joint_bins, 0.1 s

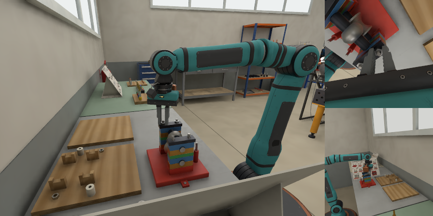R joints 3 -14 107 0 86 115, 517 -26 1012, 0 0 -100, 88 -47 0, 16. Base. Camera 667 551 1282, -23 -91 -34, -97 25 -1

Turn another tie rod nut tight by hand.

128 128 128 128 128 128 63 128 128 128
